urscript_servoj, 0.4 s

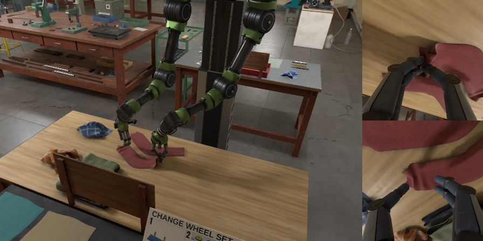R joints 13 12 71 -35 -98 -67, 482 -374 862, 1 3 -100, 58 81 3, 52, tips 0 -37 146, 12 33 148, -12 33 148. L joints -35 22 57 28 -49 132, 516 -126 863, -1 3 -100, 35 -94 -3, 0, tips 0 7 146, 12 -4 147, -12 -3 147. Torso joints 788. Base. Camera 1589 392 1832, -79 -30 -53, -37 93 3
servoj([0.2256, 0.2080, 1.2335, -0.6142, -1.7082, -1.1761]) # right
rq_move(149) # right
set_thumb([0.000, -0.037, 0.146]) # right
set_index([0.012, 0.033, 0.148]) # right
set_middle([-0.012, 0.033, 0.148]) # right
servoj([-0.6074, 0.3785, 0.9912, 0.4850, -0.8552, 2.3104]) # left
rq_move(255) # left
set_thumb([0.000, 0.007, 0.146]) # left
set_index([0.012, -0.004, 0.147]) # left
set_middle([-0.012, -0.003, 0.147]) # left
set_torso([0.788])
set_base([0.000, 0.000, 0.0000])

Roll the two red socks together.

servoj([0.2177, 0.2093, 1.2177, -0.6209, -1.6851, -1.1832]) # right
rq_move(131) # right
set_thumb([0.000, -0.040, 0.145]) # right
set_index([0.012, 0.039, 0.148]) # right
set_middle([-0.012, 0.038, 0.147]) # right
set_thumb([0.000, -0.023, 0.127]) # left
set_index([0.012, 0.019, 0.134]) # left
set_middle([-0.012, 0.022, 0.133]) # left
set_base([0.000, 0.000, -0.0001])
